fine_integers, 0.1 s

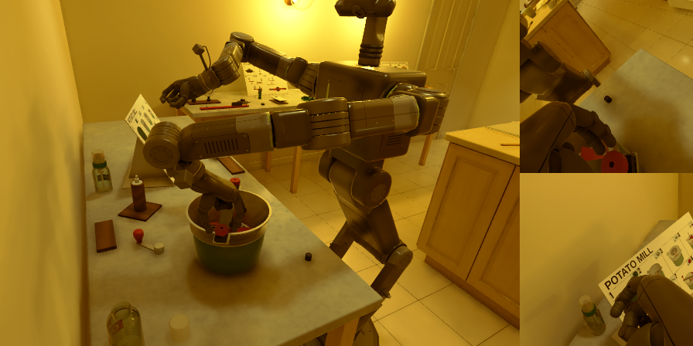R 526 -297 333, 74 20 -64, 25 -97 0, 27, tips 16 17 106, 16 76 107, 6 44 74, -10 40 66, -22 39 60. L 515 171 173, 0 0 -100, 99 -11 0, 38, tips 15 -21 124, 24 -74 125, 6 -74 125, -10 -40 66, -22 -39 59. Base. Camera 722 721 584, -43 -80 -43, -89 45 5
52629,-29665,33258,-27270,-3511,-12730,2749,1594,1747,10636,1632,7623,10738,613,4367,7411,-1003,4031,6629,-2152,3879,5978,51488,17067,17276,-23421,-20886,1,3811,1539,-2051,12402,2408,-7361,12527,641,-7364,12546,-977,-3990,6609,-2166,-3950,5921,0,0,0

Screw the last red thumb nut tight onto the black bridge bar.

52622,-29693,33263,-27270,-3510,-12732,2760,1585,1716,10619,1684,7693,10731,614,4389,7427,-1007,4034,6626,-2125,3872,5983,51458,17141,17278,-17011,-26428,-24,3799,1546,-1992,12403,2406,-7366,12525,640,-7400,12501,-981,-3987,6618,-2144,-3947,5896,2,10,-1
